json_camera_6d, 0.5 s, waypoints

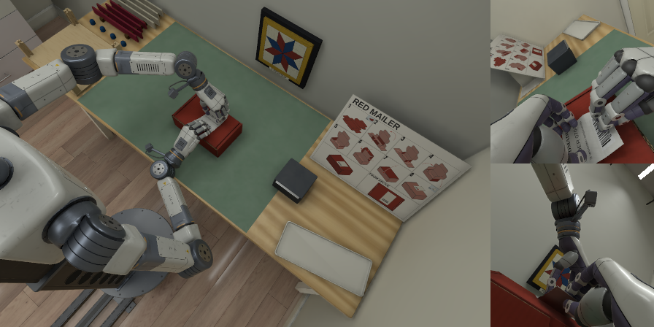R -162 -142 1068, 56 -48 68, 30 -64 -71, 0, tips 15 43 123, 21 53 125, 4 53 125, -12 49 121, -27 52 110. L -123 -182 1090, -4 39 92, -84 -51 18, 36, tips 15 -21 125, 21 -72 125, 4 -72 125, -12 -73 122, -28 -75 110. Base. Camera 1837, 5 -39 -92
{"right": {"position": [-0.162, -0.142, 1.068], "rotation": [-0.772, -0.599, 0.213, 0.302, -0.640, -0.706], "gripper": 0.000, "thumb": [0.015, 0.043, 0.123], "index": [0.021, 0.053, 0.125], "middle": [0.004, 0.053, 0.125], "ring": [-0.012, 0.049, 0.121], "little": [-0.027, 0.052, 0.110]}, "left": {"position": [-0.123, -0.182, 1.090], "rotation": [-0.543, 0.764, -0.349, -0.839, -0.514, 0.180], "gripper": 0.036, "thumb": [0.015, -0.021, 0.125], "index": [0.021, -0.072, 0.125], "middle": [0.004, -0.072, 0.125], "ring": [-0.012, -0.073, 0.122], "little": [-0.028, -0.075, 0.110]}, "base": [0.000, 0.000, 0.000]}

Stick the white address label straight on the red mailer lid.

{"right": {"position": [-0.162, -0.142, 1.068], "rotation": [-0.772, -0.600, 0.212, 0.303, -0.640, -0.706], "gripper": 0.000, "thumb": [0.017, 0.055, 0.119], "index": [0.020, 0.045, 0.122], "middle": [0.005, 0.049, 0.123], "ring": [-0.012, 0.049, 0.120], "little": [-0.027, 0.051, 0.110]}, "left": {"position": [-0.127, -0.171, 1.106], "rotation": [-0.543, 0.762, -0.353, -0.838, -0.515, 0.179], "gripper": 0.035, "thumb": [0.015, -0.022, 0.125], "index": [0.021, -0.072, 0.125], "middle": [0.004, -0.072, 0.125], "ring": [-0.012, -0.073, 0.122], "little": [-0.028, -0.075, 0.110]}, "base": [0.000, 0.000, 0.000]}
